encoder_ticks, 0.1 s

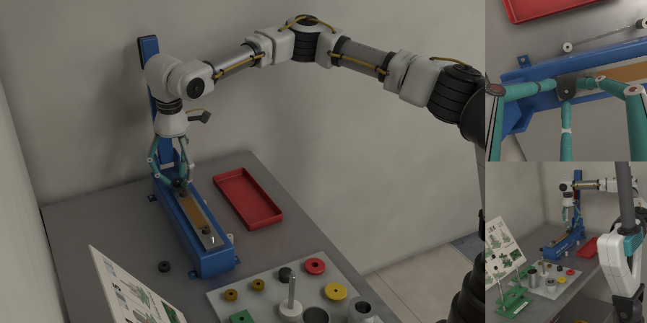R joints 111 65 -104 86 96 -89 -27, 609 -503 103, -1 0 -100, 68 73 0, 34, tips 0 -23 200, 20 12 199, -20 12 200. Torso joints 268. Base. Camera 916 564 918, -34 -75 -57, -91 42 -1
3305,2787,861,3026,3144,1033,1743,34,0,-23,200,20,12,199,-20,12,200,268,0,0,2048

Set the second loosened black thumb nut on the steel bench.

3311,2787,849,3025,3148,1040,2141,33,0,-23,200,20,12,199,-20,12,200,269,0,0,2048
